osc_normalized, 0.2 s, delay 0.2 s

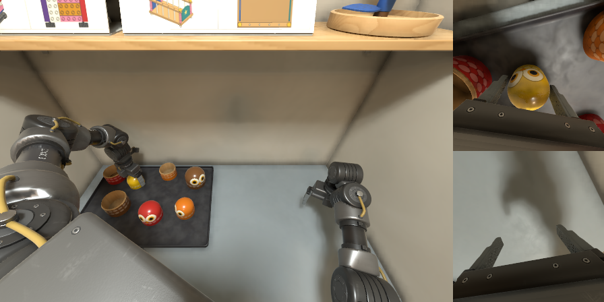R 612 -116 102, 0 0 -100, 0 -100 0, 110. L 382 700 31, 0 0 -100, 6 -100 0, 84. Base. Head 29 43. Camera 123 40 739, 64 35 -68, 48 -88 0

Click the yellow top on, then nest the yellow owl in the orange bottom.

[0.000, 0.000, 0.000, 0.000, 0.000, 0.000, -1.00, -0.004, -0.002, 0.002, -0.005, 0.002, 0.002, 0.21, 0.000, 0.000, 0.000, 0.000, 0.000]
